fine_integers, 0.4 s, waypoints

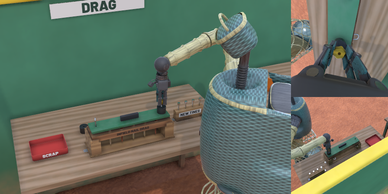R 488 -378 992, -1 0 -100, 45 -89 0, 31. Camera 27 1431 2116, 25 -82 -51, -96 -29 0
48807,-37847,99152,-30525,-7341,78,3131

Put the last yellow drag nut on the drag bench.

53558,-40622,103189,-31121,-4047,23,36
